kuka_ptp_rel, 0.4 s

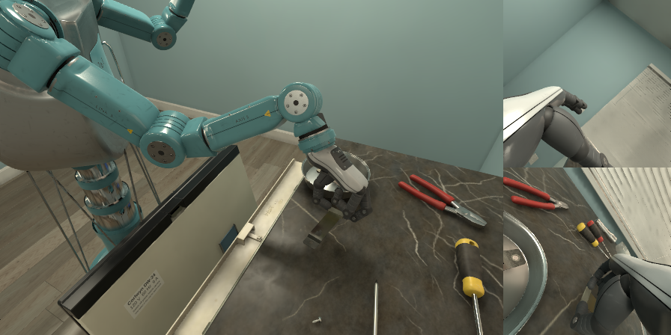R joints 46 14 21 73 -31 -86 21, 537 -544 108, -17 -13 -98, 55 -83 2, 15, tips 17 26 107, 17 66 108, 6 45 63. L joints 56 19 -6 100 76 -57 67, 566 111 507, 1 -100 9, -100 -2 -8, 96, tips 15 12 123, 21 -106 124, 4 -106 125. Torso joints 357. Camera 293 -885 546, 19 76 -62, 96 -28 -4

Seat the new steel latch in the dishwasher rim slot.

R: PTP_REL {A1 -16.17, A2 -1.39, A3 2.75, A4 29.54, A5 17.76, A6 -6.65, A7 -24.31}
R: GRIP(0.0)
R: SET_thumb({thumb_x 0.6, thumb_y 5.7, thumb_z -2.1})
R: SET_index({index_x 0.9, index_y -5.3, index_z -2.7})
L: PTP_REL {A1 0.01, A2 -0.01, A3 -0.01, A4 -0.06, A5 0.02, A6 0.01, A7 -0.04}
